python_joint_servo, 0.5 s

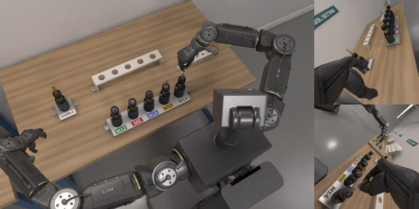R joints 105 54 -100 106 124 -61 -45, 463 -132 258, 0 0 -100, 1 100 0, 2, tips 14 29 105, 13 50 106, 6 37 54, -8 36 48, -18 34 44. L joints 121 86 -126 67 129 -73 -72, 444 564 202, 0 0 -100, -70 71 0, 51, tips 13 -8 105, 20 -71 105, 5 -71 106, -8 -34 56, -18 -33 50. Torso joints 773. Base. Camera -79 367 1284, 38 -26 -89, -48 -87 5
right.servo_j([1.835, 0.938, -1.744, 1.852, 2.169, -1.070, -0.780])
right.gripper.move(0.002)
right.move_thumb(0.014, 0.029, 0.105)
right.move_index(0.013, 0.050, 0.106)
right.move_middle(0.006, 0.037, 0.054)
right.move_ring(-0.008, 0.036, 0.048)
right.move_little(-0.018, 0.034, 0.044)
left.servo_j([2.120, 1.497, -2.192, 1.163, 2.246, -1.271, -1.249])
left.gripper.move(0.051)
left.move_thumb(0.013, -0.008, 0.105)
left.move_index(0.020, -0.071, 0.105)
left.move_middle(0.005, -0.071, 0.106)
left.move_ring(-0.008, -0.034, 0.056)
left.move_little(-0.018, -0.033, 0.050)
torso.move(0.773)
base.move(0.000, 0.000, 0.000)

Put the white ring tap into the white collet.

right.servo_j([1.807, 0.937, -1.751, 1.856, 2.149, -1.046, -0.789])
right.gripper.move(0.000)
right.move_thumb(0.015, 0.039, 0.102)
right.move_index(0.015, 0.040, 0.103)
left.move_thumb(0.013, -0.007, 0.105)
left.move_middle(0.005, -0.072, 0.106)
left.move_little(-0.018, -0.033, 0.049)
